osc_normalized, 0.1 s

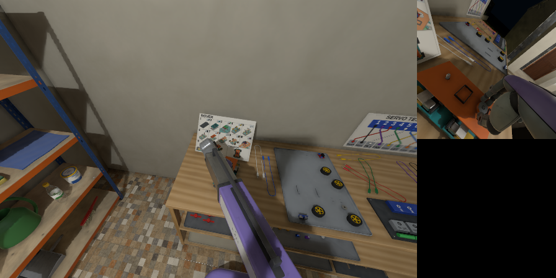R 631 181 915, 0 0 -100, -13 -99 0, 21, tips 15 29 122, 24 66 123, 6 65 123, -8 28 65, -17 31 57. Base. Camera 40 186 1680, 75 13 -65, 17 -99 0

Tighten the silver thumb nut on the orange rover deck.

[-0.001, -0.004, 0.002, 0.001, 0.005, 0.321, 0.51, 0.000, -0.007, 0.002, 0.001, 0.007, 0.001, -0.001, 0.007, 0.002, 0.000, 0.000, 0.000, 0.000, 0.000, 0.000, 0.000, 0.000, 0.000]
